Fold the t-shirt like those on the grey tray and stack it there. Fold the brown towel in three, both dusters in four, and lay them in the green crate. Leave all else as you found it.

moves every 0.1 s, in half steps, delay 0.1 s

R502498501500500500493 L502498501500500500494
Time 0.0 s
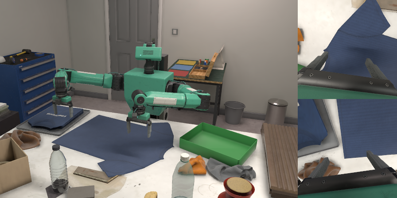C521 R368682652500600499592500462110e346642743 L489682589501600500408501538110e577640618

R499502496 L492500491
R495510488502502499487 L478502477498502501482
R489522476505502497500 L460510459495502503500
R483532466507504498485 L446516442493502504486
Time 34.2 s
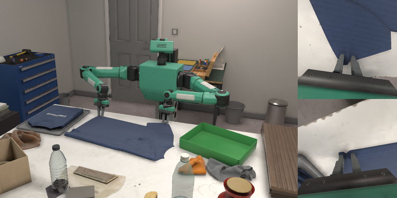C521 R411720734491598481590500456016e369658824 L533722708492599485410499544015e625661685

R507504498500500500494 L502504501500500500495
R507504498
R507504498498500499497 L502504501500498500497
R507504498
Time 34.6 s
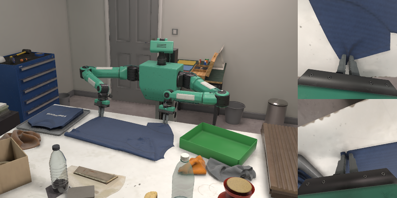C521 R412720734491598481590500456006e369658823 L533721708492598485410499544005e625661685

R507504498500500500495
R507504498
R506504500
hold
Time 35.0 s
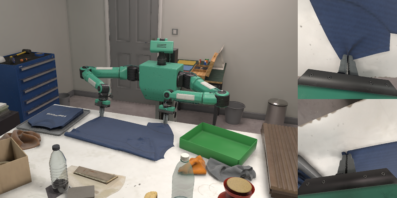C521 R413720733491598481590500456003e369658822 L533721708492598485410499543005e625661685

L502502501
hold
L502504501
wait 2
R502500501502500499500 L501496498502500499500
R501494498505500497500 L498486491503500497500
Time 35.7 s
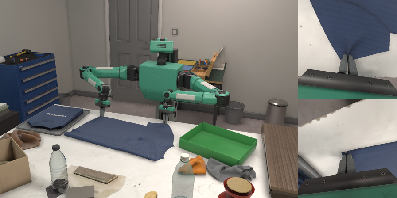C521 R413720733491598482590500456002e369658822 L533721708492599485410499543004e625661685

R498488493507500496500 L494474484505500497495
R496482493508500494500 L493464481507502498500
R497478491510500495500 L492458477509500497500
R495476488510500495500 L490454472510500495500
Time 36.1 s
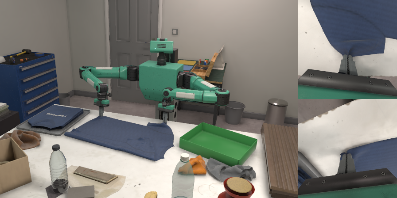C521 R412717731495599488590499456002e369657819 L532714703495599491410499543003e624657684

R494478486512500495500 L487454467510500495500
R494482486512500495500 L484454464512500495500
R494482486510500495500 L484456462512500493500
R494482486510500495500 L485456460511500493500
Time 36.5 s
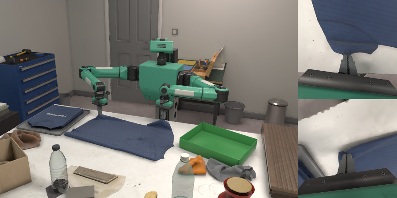C521 R411713728499600497590499456002e369655813 L528704695499600500410500543003e621653683

R494484486512500495500 L483456459510502495500
R494484486511500497500 L483458459512502495500e471480491
R494484486509500497500 L483458459512500495500e471480491
R494482486510500495500 L482458461512498495500e465480492
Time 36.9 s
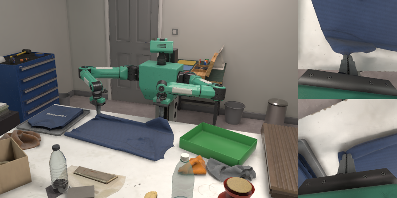C521 R409709724503600506590500456002e370654807 L524694684504599510410499543003e615648681

R494484486512500493500 L484460464512500493500e461486490
R492484485514500494500 L484460462512500493500e461488490
R492484485514500496500 L484462462512500493500e461478492
R494484486512500495500 L484460464512500493500e459460496
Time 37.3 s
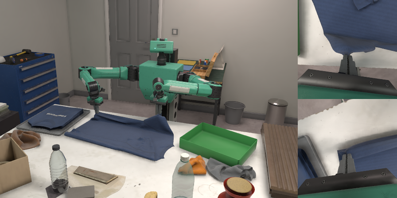C521 R407706720508599515590500456002e371652800 L520686677509598519410500543003e607644680

R496484486512500493500 L485462466512500495500e458450500
R495486488512498493500 L486464469510500495500e461452503
R495488488509500497500 L488470471510502495500e461460503
R497488491507500496500 L489474476507502496500e463464504
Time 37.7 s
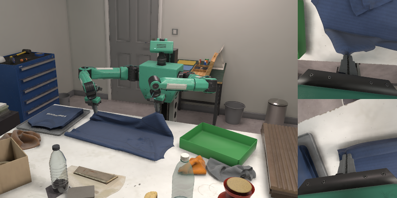C521 R406704717512596524590500456002e373652794 L516679669513595528410500544003e599634680

R498490493507500498500 L493480483505500497500e472470504
R499494498504500499500 L497486491e480482502
R501496498 L499494496502500501500e487494500
Le492498500
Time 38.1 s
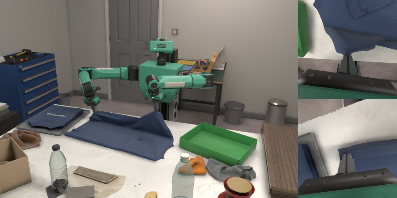C521 R405703716513595527590500456002e374651792 L515676666515594531410499544003e595629681

R502498501500500500500 L502498501
R501498502
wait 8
R503498503 L503498503
R503498505 L505498506 B502500500
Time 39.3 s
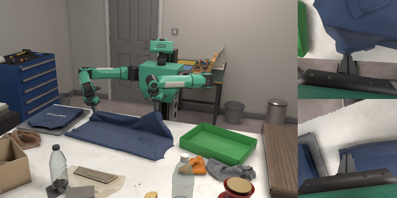C521 R405702716514595527590500456002e374651792 L515676666514594531410499544003e595629681

R504498507 L504498507 B504500500
R506498508 L504500507 B505500500
R507498511 L505500512501500498500 B506500500
R506498514 L507498517 B507500500
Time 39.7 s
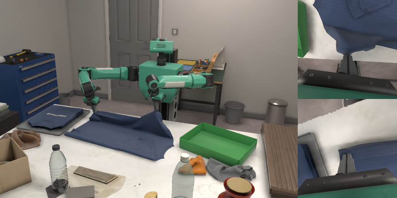C521 R405703716514595528590500456002e373652791 L515676666515594531410499544003e595629679

R507498517 L509498517 B508500500
R509498519 L509498517 B509500500
R508498521 L511498520 B511500500
R510498522e497498511 L510498522 B512500500
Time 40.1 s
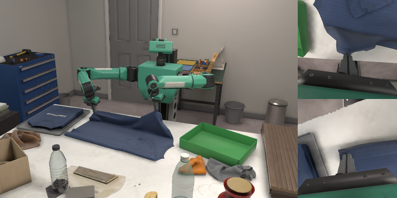C521 R405702716514595527590500456002e370652791 L515676666515594531410500544003e596629676

R512498522e497496511 L511498524 B513500500
R511498526e495500515 L513498527 B513500501
R512498529e497500516 L513500527 B514500501
R512498529 L513500527 B515500500
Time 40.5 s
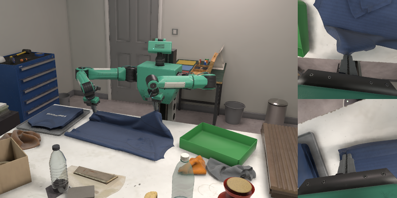C521 R405703716514595527590500456002e367651789 L515676666515594531410500543003e598628671

R513496527 L513498527 B515500500
R513496527 L512494529e512490502 B516500500
R514498531 L515498534 B516500500
R514498531 L514500531 B516500500
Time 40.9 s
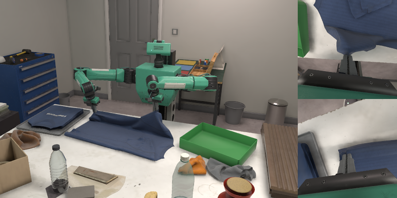C521 R405702715513595527590500456002e363650788 L515675666515594531410500544003e599628666

R516500532 L514500531 B516500500
R514498531 L514496529 B517500500
R512498529 L514498529 B517500501
R514496529 L514500531 B516500501
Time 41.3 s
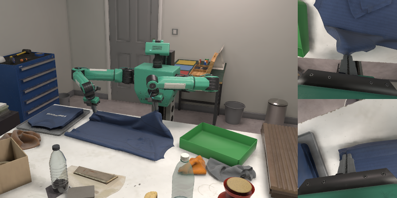C521 R405703715513595527590500456002e360651786 L515676665515594531410500543003e599628660

R514498529 L514500529 B516500500
R514498531 L514498529 B515500500
R512498529 L513498527e511494505 B515500500
R511498526 L511498526 B514500500
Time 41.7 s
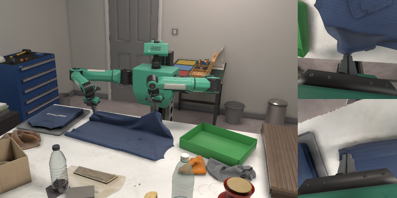C521 R405703715513595527590500457002e356652784 L515676665515594531410500543003e600628654

R510496524 L511498524 B513500500
R510498522 L511498524 B512500500
R512498522 L510498522 B511500500
R511498520 L509498519 B511500500
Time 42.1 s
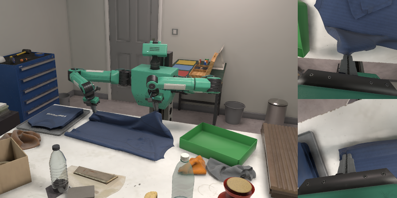C521 R405702715513595527590500457002e354652783 L515676665515594531410500543003e600627650

R507498517 L509500519 B510500501
R506498514 L508500515 B508500501
R506498514 L507498512 B506500500
R506498514 L507496512 B505500500
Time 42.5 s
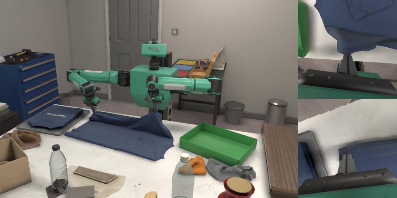C521 R405702714513595527590500457002e353653781 L515676665515594532410500543003e600627647

R505498510 L505498510 B504500500
R505498506 B503500500
L501500502
hold
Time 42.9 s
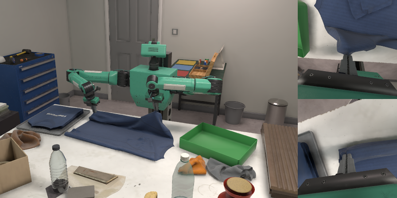C521 R405702714513595527590500457002e352653781 L515676665515594532410500543003e600627646

L503498503
hold
hold
hold
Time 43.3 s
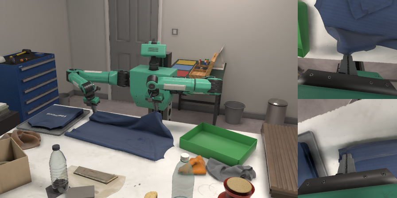C521 R405702714513595527590500457002e352653781 L515676665515594532410500543003e600627646

hold
R502500501 L499502498
R501502498502500499500 L496508493502500499500
R497504497505500497500 L494512486505500497500
R495506494507500498500 L490516478507500498500
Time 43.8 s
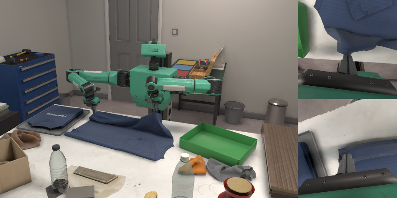C521 R404703714515595529590500457002e352653780 L514678663516593533410500543003e599629645

R498508493507500498500 L487522473507500498500
R496508493507500496500 L488526471507500496500
R494508492507500496500 L486528471507500496500
R495510490509500497500 L484530470507500496500
